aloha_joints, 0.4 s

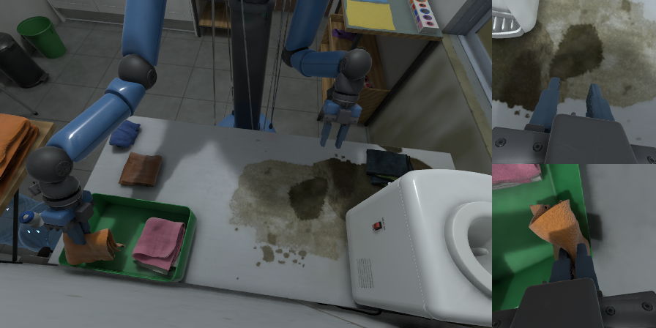R joints 10 41 61 6 -71 -100, 768 -319 922, 51 0 -86, 86 -1 51, 9. L joints 29 -15 142 15 -98 -23, 390 320 951, 53 0 -85, 0 -100 0, 36. Torso joints 673. Base. Camera 806 102 1540, -45 -5 -89, -15 99 2
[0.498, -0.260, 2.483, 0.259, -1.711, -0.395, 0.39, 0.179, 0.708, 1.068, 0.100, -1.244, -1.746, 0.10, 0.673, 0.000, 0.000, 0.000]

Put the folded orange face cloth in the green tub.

[0.499, -0.261, 2.483, 0.260, -1.711, -0.395, 0.39, 0.170, 0.798, 0.770, 0.109, -0.980, -1.765, 0.06, 0.673, 0.000, 0.000, 0.000]
